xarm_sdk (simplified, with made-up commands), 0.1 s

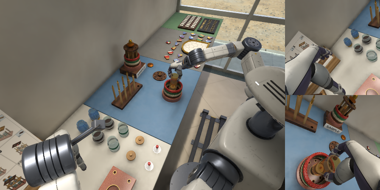R 519 -197 166, 0 -1 -100, 100 -7 0, 43, tips 15 16 124, 24 73 125, 6 73 125, -10 43 56, -22 42 50. L 411 471 329, 0 0 -100, -100 0 0, 96, tips 15 12 123, 21 -106 124, 4 -106 125, -13 -107 122, -28 -104 102. Base. Camera 122 426 792, 51 -44 -74, -68 -73 -3
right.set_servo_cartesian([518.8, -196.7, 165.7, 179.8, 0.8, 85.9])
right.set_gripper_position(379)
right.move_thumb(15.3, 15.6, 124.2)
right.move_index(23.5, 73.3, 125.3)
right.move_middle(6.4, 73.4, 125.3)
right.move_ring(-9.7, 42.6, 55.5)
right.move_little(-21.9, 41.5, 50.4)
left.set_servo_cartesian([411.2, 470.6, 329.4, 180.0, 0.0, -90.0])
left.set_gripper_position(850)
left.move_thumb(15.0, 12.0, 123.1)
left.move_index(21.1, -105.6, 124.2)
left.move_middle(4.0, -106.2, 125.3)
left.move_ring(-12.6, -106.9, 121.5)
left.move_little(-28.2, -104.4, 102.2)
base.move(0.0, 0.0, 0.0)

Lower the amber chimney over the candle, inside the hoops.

right.set_servo_cartesian([519.0, -196.8, 141.4, 179.7, 0.8, 85.8])
right.set_gripper_position(249)
right.move_thumb(14.4, 27.6, 123.2)
right.move_index(22.8, 67.3, 124.3)
right.move_middle(5.6, 66.6, 123.4)
right.move_ring(-9.8, 42.4, 55.7)
right.move_little(-21.6, 41.6, 50.4)
left.set_servo_cartesian([411.1, 470.7, 329.4, 180.0, 0.0, -90.0])
base.move(0.0, 0.1, 0.0)
